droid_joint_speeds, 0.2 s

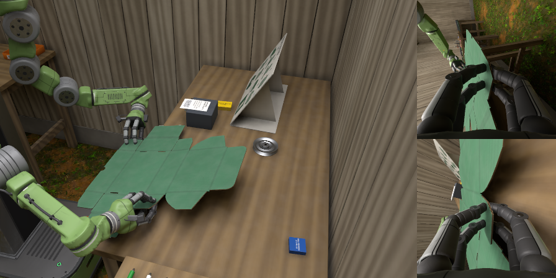R joints 22 21 39 25 102 -109 91, 643 -180 833, 32 86 -39, 32 -49 -81, 0, tips 19 -5 145, 18 8 146, -18 6 145, -18 -8 146. L joints 33 -13 43 52 121 -139 -60, 439 165 766, 17 -94 -31, 8 33 -94, 0, tips 18 6 146, 18 -7 145, -18 -8 146, -18 6 146. Torso joints 626. Base. Camera 973 -842 1640, -17 77 -61, 98 21 0

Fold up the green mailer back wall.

[0.00, 0.01, -0.14, 0.11, 0.08, 0.03, -0.57, 1.00, 0.000, 0.000, 0.000, 0.000, 0.000, 0.000, 0.000, 0.000, 0.000, 0.000, 0.000, 0.000, -0.04, -0.07, 0.30, -0.16, 0.07, -0.16, 0.88, 1.00, 0.000, 0.000, 0.000, 0.000, 0.000, 0.000, 0.000, 0.000, 0.000, 0.000, 0.000, 0.000, 0.000, 0.000, 0.000, 0.00]
